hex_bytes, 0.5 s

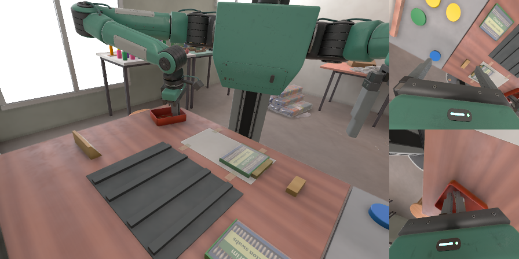R -49 329 699, 6 98 20, -27 21 -94, 9. L 309 138 257, 0 100 0, -94 0 35, 110. Camera 351, 3 49 87, 100 -6 0

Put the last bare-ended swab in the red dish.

7FD75A4C78008008008E3800801800800800800000
